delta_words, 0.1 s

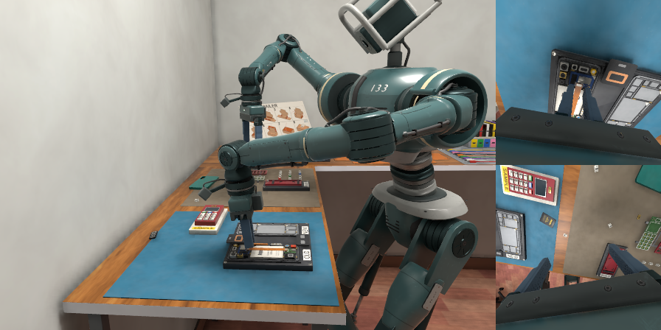R 7 219 1225, -1 100 -1, -31 0 95, 110. L -10 384 830, 12 99 -2, 12 0 99, 18. Base. Camera 429, -1 23 97, 100 4 0

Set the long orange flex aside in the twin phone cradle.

L down 1 tipaway 0 B500500500
